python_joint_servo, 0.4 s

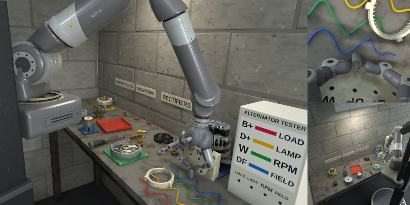R joints 59 46 9 107 -14 37 -140, 384 -388 38, 2 9 -100, 16 98 9, 22, tips 0 -25 158, 30 125 157, 0 20 160, -30 125 157. Torso joints 833. Base. Camera -317 -646 472, 82 51 -26, 53 -84 5
arm.servo_j([1.035, 0.798, 0.150, 1.861, -0.242, 0.642, -2.437])
arm.gripper.move(0.022)
arm.move_thumb(0.000, -0.025, 0.158)
arm.move_index(0.030, 0.125, 0.157)
arm.move_middle(0.000, 0.020, 0.160)
arm.move_ring(-0.030, 0.125, 0.157)
torso.move(0.833)
base.move(0.000, 0.000, 0.000)

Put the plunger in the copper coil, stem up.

arm.servo_j([1.035, 0.798, 0.150, 1.861, -0.242, 0.640, -2.436])
arm.gripper.move(0.012)
arm.move_thumb(0.000, -0.022, 0.157)
arm.move_index(0.030, 0.123, 0.158)
arm.move_middle(0.000, 0.015, 0.158)
arm.move_ring(-0.030, 0.123, 0.158)
